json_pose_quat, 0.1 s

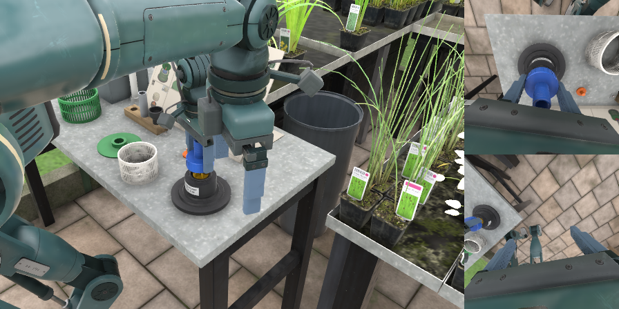R 397 -273 1077, 0 0 -100, 0 -100 0, 110. L 426 25 886, 0 0 -100, -26 97 0, 59. Base. Camera 249 -663 1409, 28 76 -58, 94 -33 2
{"right": {"position": [0.397, -0.273, 1.077], "rotation": [0.000, -1.000, 0.000, 0.000], "gripper": 0.110}, "left": {"position": [0.426, 0.025, 0.886], "rotation": [0.000, 0.129, -0.992, 0.000], "gripper": 0.059}, "base": [0.000, 0.000, 0.000]}

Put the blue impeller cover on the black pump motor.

{"left": {"position": [0.426, 0.024, 0.886], "rotation": [0.004, 0.131, -0.991, 0.001], "gripper": 0.056}}
